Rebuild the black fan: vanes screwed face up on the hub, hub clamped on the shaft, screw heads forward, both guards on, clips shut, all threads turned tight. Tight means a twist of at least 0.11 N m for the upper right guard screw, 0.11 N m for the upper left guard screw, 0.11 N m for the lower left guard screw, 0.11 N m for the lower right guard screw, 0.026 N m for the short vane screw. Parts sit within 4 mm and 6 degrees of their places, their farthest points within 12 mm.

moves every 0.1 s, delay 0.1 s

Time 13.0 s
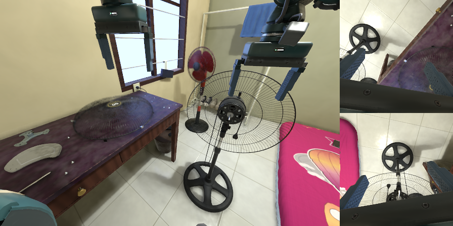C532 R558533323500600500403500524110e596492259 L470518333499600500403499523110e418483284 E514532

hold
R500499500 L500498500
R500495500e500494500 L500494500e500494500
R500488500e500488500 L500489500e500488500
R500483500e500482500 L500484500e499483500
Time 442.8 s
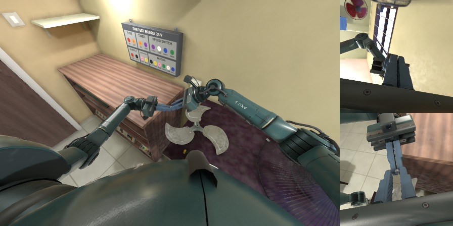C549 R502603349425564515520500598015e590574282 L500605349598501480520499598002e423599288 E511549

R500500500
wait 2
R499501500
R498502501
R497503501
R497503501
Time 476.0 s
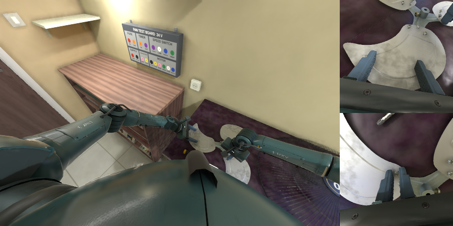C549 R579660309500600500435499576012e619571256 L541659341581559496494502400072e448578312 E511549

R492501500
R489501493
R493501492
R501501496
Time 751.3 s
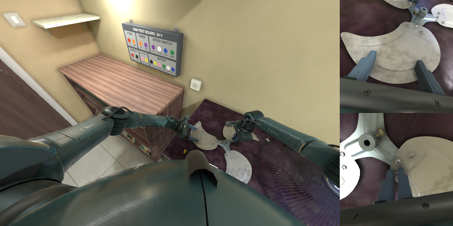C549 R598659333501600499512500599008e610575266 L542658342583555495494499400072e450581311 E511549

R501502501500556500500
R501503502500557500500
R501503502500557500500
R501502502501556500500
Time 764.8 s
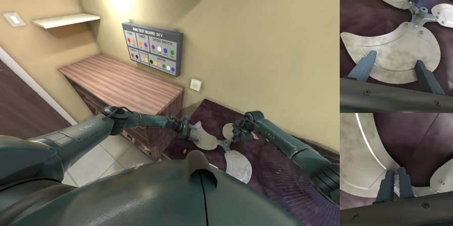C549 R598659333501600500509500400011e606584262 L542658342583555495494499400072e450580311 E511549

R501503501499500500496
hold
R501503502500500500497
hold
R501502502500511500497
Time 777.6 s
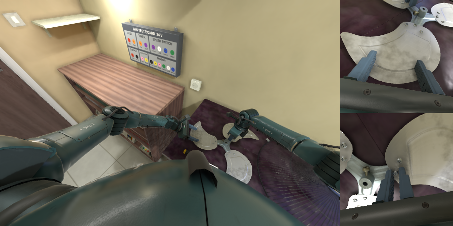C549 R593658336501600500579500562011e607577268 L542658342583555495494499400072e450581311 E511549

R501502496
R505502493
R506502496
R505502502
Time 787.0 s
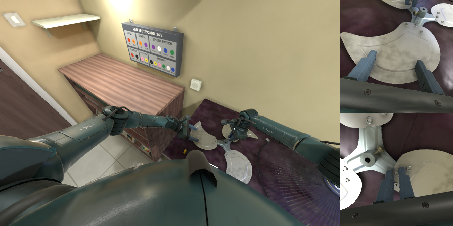C549 R593659335501600500494500600011e608574269 L542658342583555495494499400072e450581311 E511549

R500502501499445500500
R501502501499444500500
R501502501500444500500
R501502502500445500500
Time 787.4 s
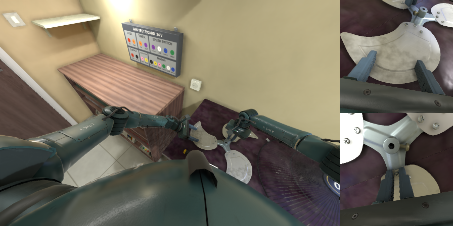C549 R593659335501600500431501573011e609573270 L542658342583555495494499400072e450581311 E511549

R501502502500449500500
R501502502500467500500
hold
R500502501499498500500
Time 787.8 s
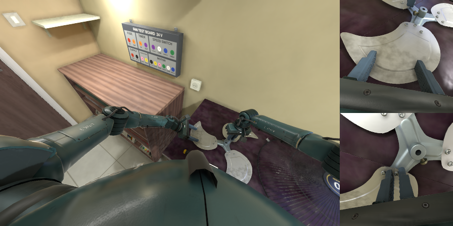C549 R593659335501600500400501503011e609571270 L542658342583555495494499400072e450581311 E511549

hold
hold
R500503502
R500503503500504500496
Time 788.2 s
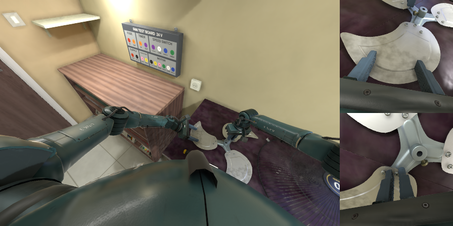C549 R593659335501600500400501501011e609571271 L542658342583555495494499400072e450581311 E511549

R500503502500523500500
R500503502500543500500
R500503502500553501497
R500503501500556501500
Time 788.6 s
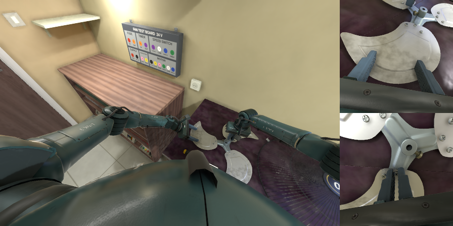C549 R593659336501600500405501533008e608572271 L542658342583555495494499400072e450581311 E511549

R500503501500557500500
R500503501500556500500
R500503501500556501500
R500503501500556501500
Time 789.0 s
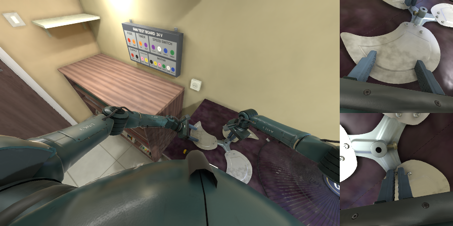C549 R593659336501600500468500595008e608573270 L542658342583555495494499400072e450581311 E511549

R501503501500557501500
R500503501500557500500
R500503501499556500500
R500503501499556501500
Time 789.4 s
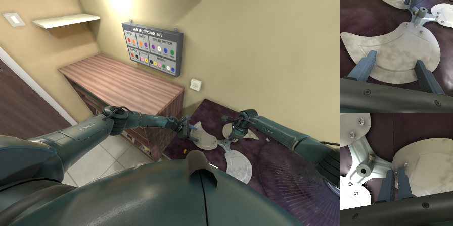C549 R593659336501600500539499592008e608575269 L542658342583555495494499400072e450581311 E511549

R500503501500556501500
R500502501500556500500e497509495
R500502501500557501500
R500503501500557501500
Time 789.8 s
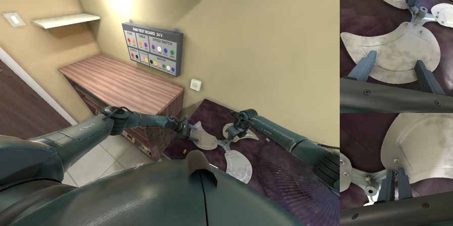C549 R593659336502600500596499526008e607578268 L542658342583555495494499400072e450581311 E511549

R500502501500557501500
R500502501500557501500
R500503502500557501500
R499503502500557501500
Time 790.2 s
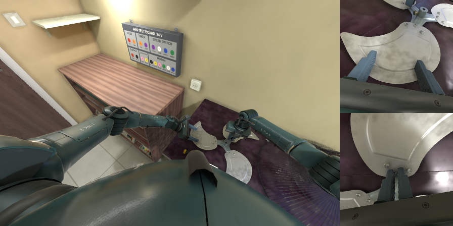C549 R593659336501600500585499447008e606580266 L542658342583555495494499400072e450581311 E511549

R499502502500556501500
R499502502500552501504
R499503502500533501500
R500503501499513501500
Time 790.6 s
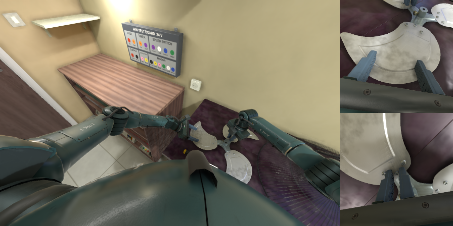C549 R593659336501600500525500403012e604583265 L542658342583555495494499400072e450581311 E511549

hold
R500503501500500500500
hold
hold
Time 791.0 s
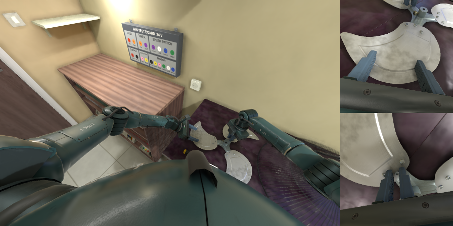C549 R593659336501600500520500402012e604583265 L542658342583555495494499400072e450581311 E511549

R500502501499500501495
hold
hold
R500502502500499500497
R500503502500503500500
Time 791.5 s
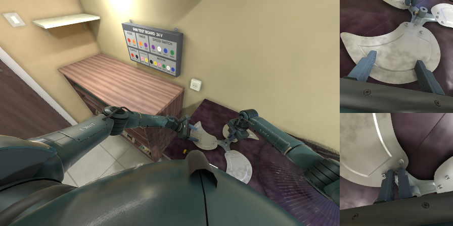C549 R593659336501600499520499402008e604583265 L542658342583555495494499400072e450581311 E511549

R500503502500521501500
R500502502500541501500
R500502502500551500500
R500503502500553500500
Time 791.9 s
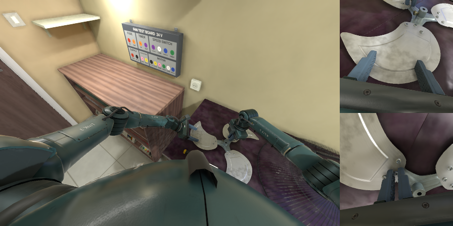C549 R593659336501600499491500400008e604584265 L542658342583555495494499400072e450581311 E511549

R500503502500553500500
R501502502500550500500
R501503501500532501500
R501503501500513501500
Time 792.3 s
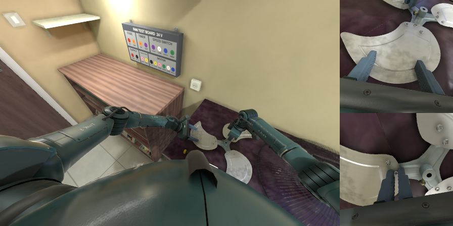C549 R593659336501600500426501433008e602587264 L542658342583555495494499400072e450581311 E511549

hold
hold
R501503501499500500503
hold
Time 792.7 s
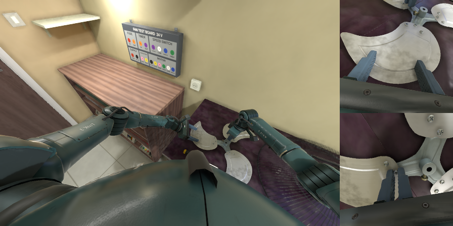C549 R593659336500600500419500441008e601587264 L542658342583555495494499400072e450581311 E511549

hold
hold
R501496501500500500527 L495504497500500505490
R501489501 L493489498500500505490
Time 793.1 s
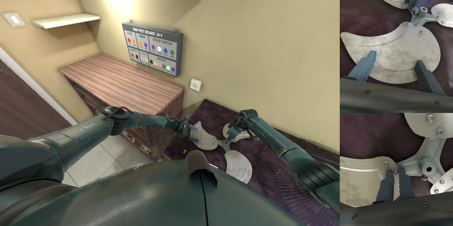C549 R593659336500600500419500441015e601587264 L542658342583556495494499400072e450581311 E511549

R501480501500502500500 L487471501500501503473
R499475499500504500500 L474460508501500501500
R494481494500508500500 L457467514502495501500
R488490489500512500500 L447478519503489502500
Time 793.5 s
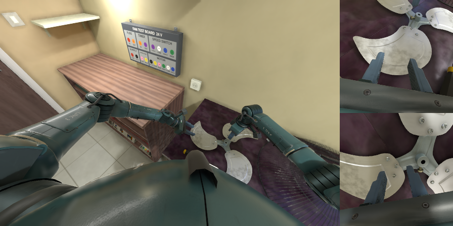C549 R592650335500600500416500445038e604585262 L533646343581559496496500400044e439570316 E511549

R483497485500513501500 L445484521506480502500
R480499485500512501500e485526483 L447485523509472502500
R483501486500510501500e471536481 L446485523508468501500
R488502487500509500500e469533483 L441483525507465500500
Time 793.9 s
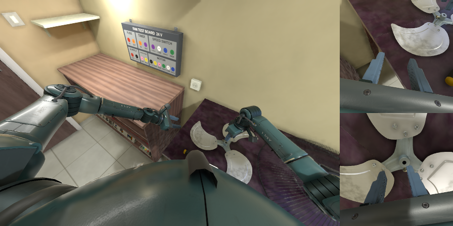C549 R585648329499600500408500461038e603590257 L510639352575560528528510404044e417561314 E511549

R494501492500506500500e480518490 L437482524505465499500e455504471
Re491508497 L435483523502465497500e460504471
L435483523498468496500
L436483522494471496500
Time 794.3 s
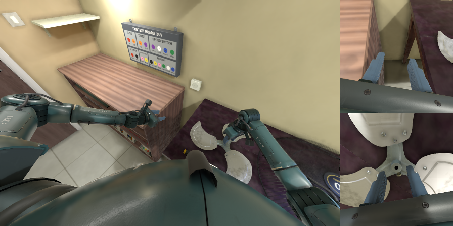C549 R583649326499600500405499467038e595599252 L484631361553556564571512431044e398561303 E511549

L436482521491474497500
L436483519488477498500
L436484517485479499500
L437484517483481500500
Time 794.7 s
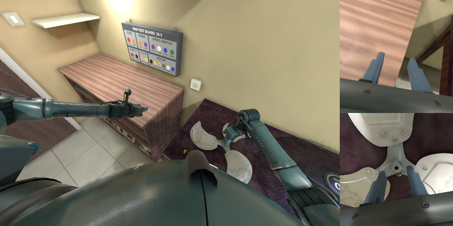C549 R583649326499600500405499467038e595599252 L456623370530564570592501460044e387552296 E511549

L446486514484485501500
L459490510487489502500
L476495505492494501500
hold
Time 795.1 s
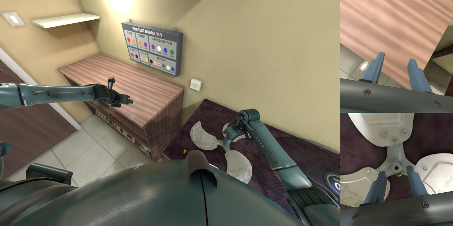C549 R583649326499600500406499467038e595599252 L435618375516578560598496480044e383541293 E511549

hold
hold
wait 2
R499499499
L500500500
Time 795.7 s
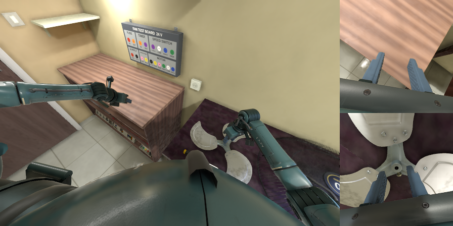C549 R583649326499600500406499467038e595599252 L435618375515579559598496480044e383540293 E511549

R500499499
hold
hold
R500506501
R500512501501499499500
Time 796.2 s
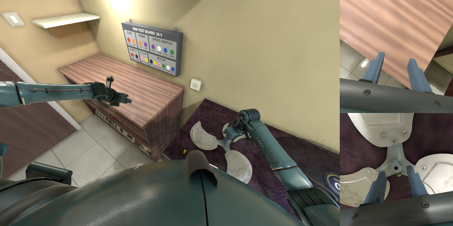C549 R582648326499600500406499467038e595599252 L435618375515579559598496480044e383540293 E511549

R500517501
R499518501501499500500
R499517501501499500500
R500515500
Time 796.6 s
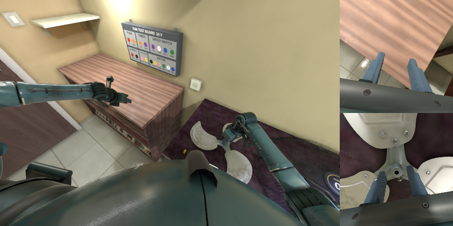C549 R583654326500600501406500466038e593600251 L435618375515579559598496480044e383540293 E511549

R500510500
R500504500
hold
hold
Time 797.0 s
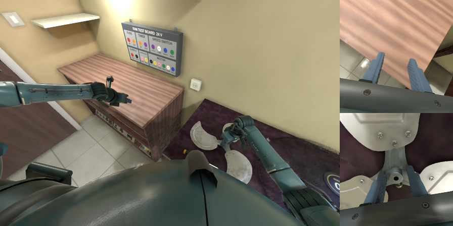C549 R582659326500600502406501466038e592601251 L435618375515579559598496480044e383540293 E511549

hold
R500500500500500500477
hold
hold
hold
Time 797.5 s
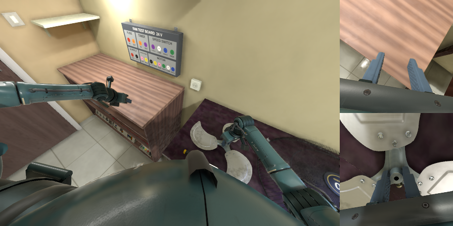C549 R582659326500600502406501466024e593601251 L435618375515579559598496480044e383540293 E511549

hold
hold
R500488500500500500490 L494493495500499501540
R499476500 L488484490500499501540
R495463501503497501500 L481473485500500500540
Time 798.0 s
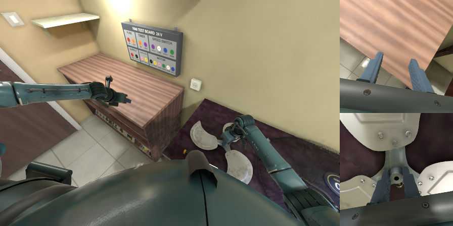C549 R582656326500600502406501466023e593600251 L433616374514579559598497481053e382539291 E511549

R488456502505493503500 L477468481500500500540
R480455502508489504500 L476466480500500500540
R475459503509487505500 L476466480500500499534
R472462503510486505500 L476466480
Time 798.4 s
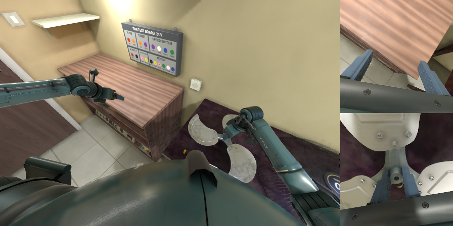C549 R576639327495599510411500455023e596599250 L424603366514579560598497481089e374537278 E511549

R472461503511486506500 L476466479
R471461502512485506500 L476466479
R471461502512486505500 L477467480
R470461503512486505500 L480473484
